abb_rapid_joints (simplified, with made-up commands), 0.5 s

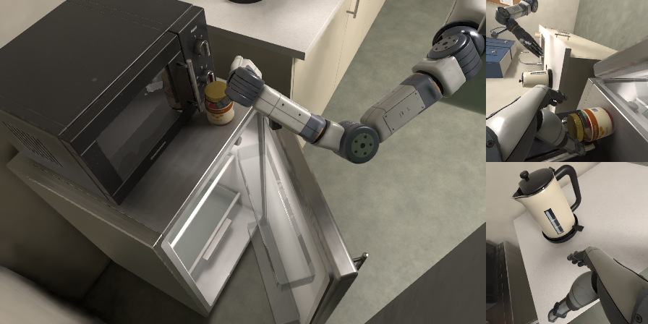R joints 78 45 -52 114 65 -90 126, 499 -85 1037, 28 73 -63, 68 -61 -41, 96, tips 15 -12 123, 21 106 124, 4 106 125, -13 107 122, -28 104 102. L joints 48 58 -4 72 97 -95 -107, 502 371 983, 66 -6 -75, 9 100 0, 93, tips 15 7 124, 21 -101 126, 4 -101 125, -12 -101 122, -28 -102 104. Torso joints 487. Camera 130 900 1608, 32 -46 -83, -87 -48 -7
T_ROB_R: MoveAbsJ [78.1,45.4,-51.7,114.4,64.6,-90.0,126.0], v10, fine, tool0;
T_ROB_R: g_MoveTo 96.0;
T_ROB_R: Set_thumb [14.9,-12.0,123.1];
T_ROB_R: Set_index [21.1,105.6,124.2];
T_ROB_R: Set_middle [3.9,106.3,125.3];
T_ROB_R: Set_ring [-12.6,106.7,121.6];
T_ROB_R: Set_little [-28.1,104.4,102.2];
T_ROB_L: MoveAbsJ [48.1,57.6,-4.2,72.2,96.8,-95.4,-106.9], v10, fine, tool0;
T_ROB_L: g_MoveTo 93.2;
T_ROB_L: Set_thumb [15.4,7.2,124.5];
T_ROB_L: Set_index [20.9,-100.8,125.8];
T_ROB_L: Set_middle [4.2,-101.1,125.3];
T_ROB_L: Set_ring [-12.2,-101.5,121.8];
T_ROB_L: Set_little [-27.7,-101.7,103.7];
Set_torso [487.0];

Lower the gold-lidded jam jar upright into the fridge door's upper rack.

T_ROB_L: MoveAbsJ [56.8,50.6,-10.9,59.0,90.5,-93.6,-114.2], v150, fine, tool0;
T_ROB_L: g_MoveTo 76.2;
T_ROB_L: Set_thumb [15.5,-2.7,124.5];
T_ROB_L: Set_index [20.9,-99.8,125.5];
T_ROB_L: Set_middle [4.3,-91.0,125.3];
T_ROB_L: Set_ring [-12.2,-93.4,121.7];
T_ROB_L: Set_little [-27.4,-93.0,107.6];
